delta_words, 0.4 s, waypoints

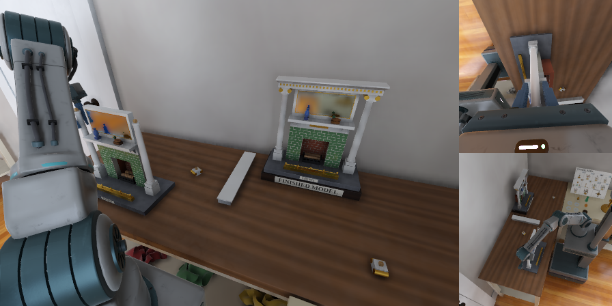R -495 289 677, 35 93 -14, 40 -1 92, 29. Base. Camera 525, -1 52 85, 100 2 0

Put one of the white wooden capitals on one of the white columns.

R left 1 up 5 tipaway 0 open 5 B500500500
